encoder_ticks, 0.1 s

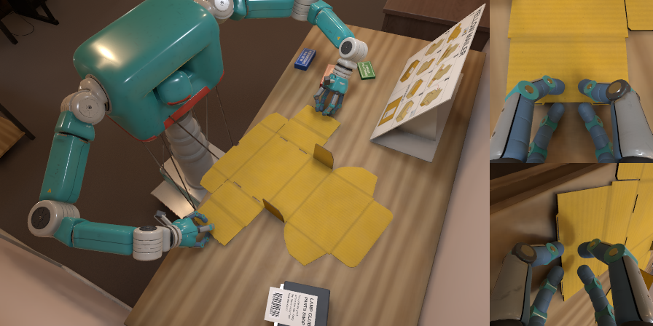R joints 38 64 -30 97 106 -74 -15, 471 -277 22, 4 66 -75, 73 50 47, 25, tips 0 -20 124, 18 0 123, 0 19 123, -21 0 124. L joints 49 67 -44 88 -65 73 -116, 492 289 21, -2 -64 -76, -73 -51 46, 26, tips 0 19 123, 19 0 123, 0 -20 123, -20 0 123. Torso joints 325. Base. Camera 890 -417 939, -43 34 -83, 75 65 -12
2481,2776,1711,3150,3254,1207,1872,25,0,-20,124,18,0,123,0,19,123,-21,0,124,2610,2807,1544,3044,1309,2879,724,26,0,19,123,19,0,123,0,-20,123,-20,0,123,325,0,0,2048

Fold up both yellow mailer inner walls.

2492,2785,1714,3158,3284,1214,1879,26,0,-20,124,19,0,124,0,19,124,-15,0,122,2615,2811,1558,3052,1334,2885,733,25,0,19,124,18,0,123,0,-19,123,-19,0,123,325,0,0,2048
